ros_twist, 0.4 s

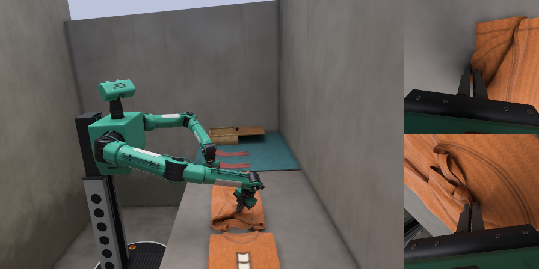R 715 -228 38, -35 30 -89, 68 -57 -46, 4. L 547 203 15, 2 0 -100, 99 -17 2, 6. Base. Camera 722 -1559 840, -12 95 -28, 99 10 -8

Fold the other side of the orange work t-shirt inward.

right_twist: {linear: {x: 0.000, y: 0.000, z: 0.000}, angular: {x: 0.00, y: 0.00, z: 0.00}}
right_gripper: {position: 0.002}
left_twist: {linear: {x: 0.008, y: -0.001, z: 0.000}, angular: {x: -0.01, y: 0.01, z: 0.00}}
left_gripper: {position: 0.001}
cmd_vel: {linear: {x: 0.000, y: 0.000}, angular: {z: 0.000}}
